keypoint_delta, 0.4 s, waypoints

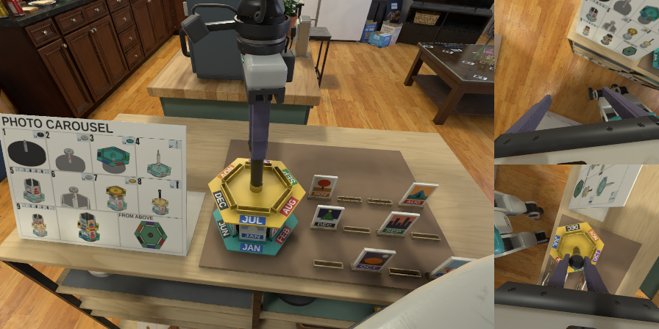R 18 279 341, 0 100 0, -9 0 100, 35. L -472 174 58, 0 100 0, 90 0 44, 128. Base. Head -26 44. Camera 1350, 0 69 72, 100 0 0

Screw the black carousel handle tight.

R501500501501500485499500514 L500500500 B500500500
